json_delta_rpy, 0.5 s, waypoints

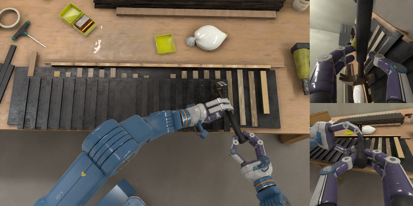R 681 14 127, 44 84 -31, 87 -48 -9, 13, tips 0 -17 145, 12 13 146, -12 13 146. L 721 116 108, 84 -46 -30, -36 -4 -93, 31, tips 0 25 145, 12 -23 147, -12 -23 146. Camera 362 89 1136, 19 20 -96, 72 -70 0

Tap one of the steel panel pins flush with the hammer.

{"right": {"position": {"x": 0.0, "y": 0.0, "z": 0.3}, "rotation": {"roll": 0.0, "pitch": -0.1, "yaw": -0.1}, "grip": 0.00, "thumb": {"thumb_x": 0.0, "thumb_y": 21.6, "thumb_z": -9.5}, "index": {"index_x": 0.0, "index_y": -21.6, "index_z": -10.3}, "middle": {"middle_x": 0.0, "middle_y": -16.8, "middle_z": -7.5}}, "left": {"position": {"x": -4.4, "y": -16.0, "z": 2.6}, "rotation": {"roll": 0.0, "pitch": 0.1, "yaw": -0.5}, "thumb": {"thumb_x": 0.0, "thumb_y": 0.9, "thumb_z": 0.0}, "index": {"index_x": 0.0, "index_y": -1.0, "index_z": 0.0}, "middle": {"middle_x": 0.0, "middle_y": -1.0, "middle_z": 0.0}}}
